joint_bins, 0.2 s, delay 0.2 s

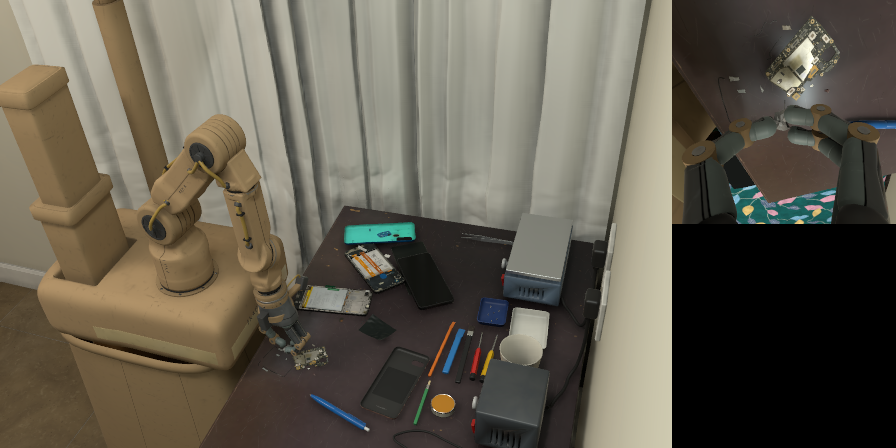R joints 8 32 144 1 -3 4, 271 -29 787, 10 -2 -99, 97 -20 10, 7, tips 0 -13 109, 10 7 110, -10 9 109. Torso joints 404. Camera 775 -833 1788, -34 72 -61, 93 36 -9

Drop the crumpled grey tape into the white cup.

118 125 115 141 119 158 0 128 128 128 128 128 128 128 128 128 128
